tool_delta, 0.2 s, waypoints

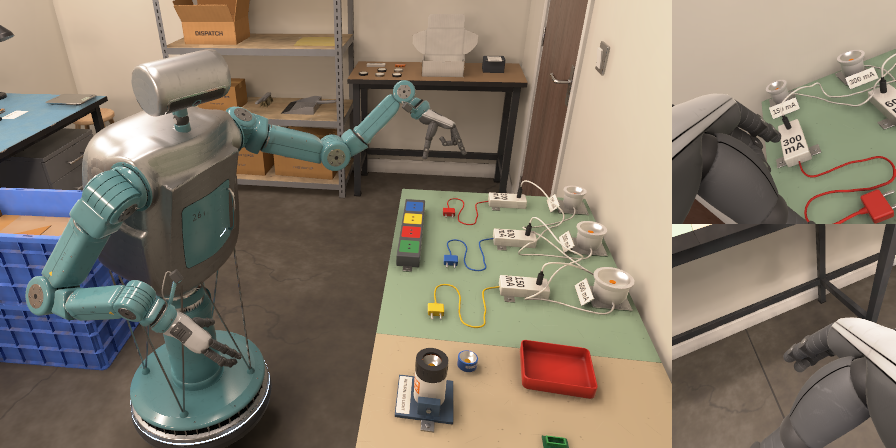R -290 843 936, 45 68 58, 60 26 -76, 96, tips 15 -12 123, 21 106 124, 4 106 125. L 311 626 1494, 8 93 -37, -99 10 2, 71, tips 15 12 123, 16 -104 124, 6 -44 75. Base. Camera 1591, -1 50 87, 100 3 0

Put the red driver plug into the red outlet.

R500500500 L505511520491506500501t501499500i500499500m500500500 B500500500
